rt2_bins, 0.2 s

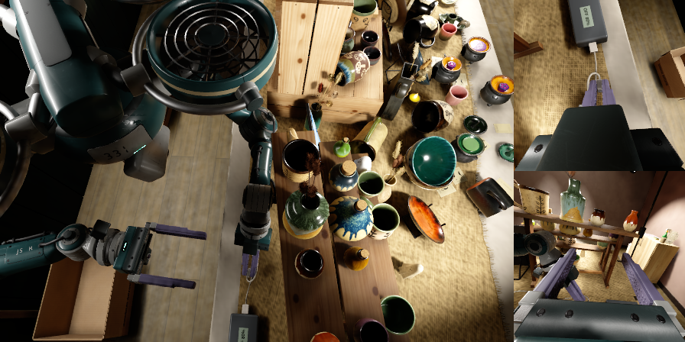R 426 33 268, 62 79 -1, 78 -61 12, 80. L 468 112 41, 42 -39 -82, -66 -75 1, 9. Camera 568 104 863, -36 18 -91, 50 86 -3

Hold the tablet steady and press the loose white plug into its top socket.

0 128 128 128 128 128 128 0 132 107 143 98 95 111 241
